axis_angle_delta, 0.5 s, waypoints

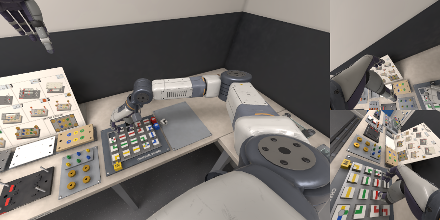R 512 -126 937, 0 0 -100, 55 84 0, 38, tips 15 20 124, 24 73 125, 6 73 126, -10 40 64, -21 39 57. L 624 -31 1295, 0 0 -100, -100 0 0, 96, tips 15 12 123, 21 -106 124, 4 -106 125, -13 -107 122, -28 -104 102. Base. Camera 114 -49 1429, 56 -42 -71, -61 -79 0

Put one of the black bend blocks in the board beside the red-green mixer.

right position: -2.8 -14.8 -0.5; rotation: 0.01 -0.01 -1.00 37.8; thumb: 0.0 0.0 0.0; index: 0.0 0.0 0.0; middle: 0.0 0.1 0.0; ring: 0.0 0.0 0.2; little: 0.0 0.0 0.3
left position: 0.0 0.0 0.0
base: 0.0 0.0 0.0
